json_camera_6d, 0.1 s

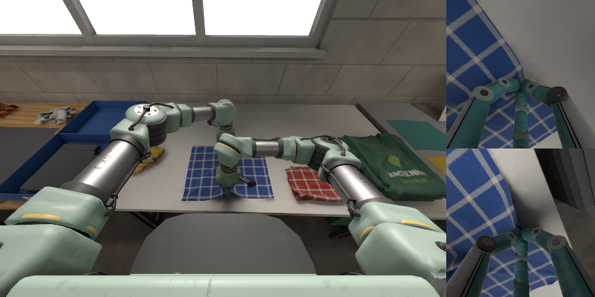R 18 166 604, 0 71 71, -87 35 -35, 1, tips 0 -6 147, 8 6 148, -8 6 147. L 17 -27 771, 4 48 88, 6 -88 48, 3, tips 0 8 148, 9 -5 147, -8 -4 148. Base. Head 0 49. Camera 1430, 0 -66 -75
{"right": {"position": [0.018, 0.166, 0.604], "rotation": [0.495, 0.617, -0.612, -0.869, 0.349, -0.351], "gripper": 0.001, "thumb": [0.000, -0.006, 0.147], "index": [0.008, 0.006, 0.148], "middle": [-0.008, 0.006, 0.147]}, "left": {"position": [0.017, -0.027, 0.771], "rotation": [-0.997, -0.033, 0.064, 0.059, -0.878, 0.476], "gripper": 0.003, "thumb": [0.000, 0.008, 0.148], "index": [0.009, -0.005, 0.147], "middle": [-0.008, -0.004, 0.148]}, "base": [0.000, 0.000, 0.000], "head": [0.000, 0.849]}

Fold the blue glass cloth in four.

{"right": {"position": [0.018, 0.155, 0.591], "rotation": [0.495, 0.615, -0.613, -0.869, 0.349, -0.351], "gripper": 0.027, "thumb": [0.000, 0.018, 0.132], "index": [-0.021, -0.012, 0.125], "middle": [0.019, -0.011, 0.125]}, "left": {"position": [0.017, -0.039, 0.758], "rotation": [-0.997, -0.033, 0.064, 0.060, -0.877, 0.478], "gripper": 0.027, "thumb": [0.000, -0.017, 0.132], "index": [-0.020, 0.011, 0.125], "middle": [0.022, 0.012, 0.124]}, "base": [0.000, 0.000, 0.000], "head": [0.000, 0.849]}
